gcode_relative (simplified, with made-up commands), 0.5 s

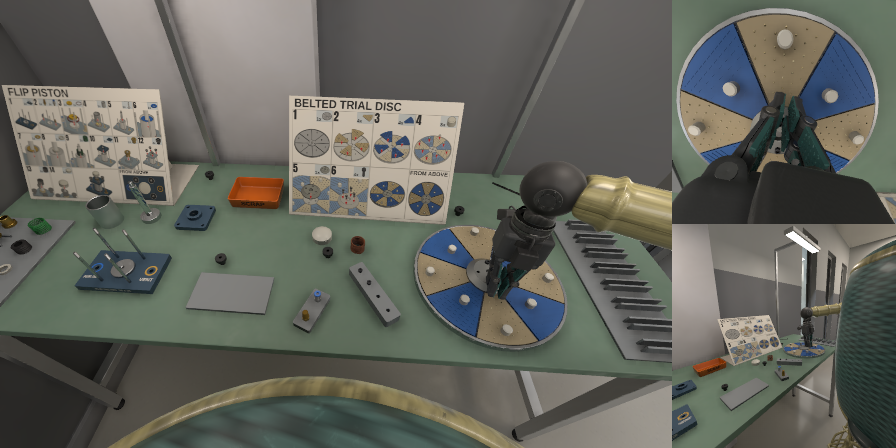R 551 -196 55, -13 0 -99, -1 100 0, 8. Base. Head 17 47. Camera 126 22 599, 66 20 -73, 29 -96 0

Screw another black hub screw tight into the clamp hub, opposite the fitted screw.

G91 G1 X7.9 Y14.3 Z-0.1 A-0.2 B0.1 C-54.6 S0.0
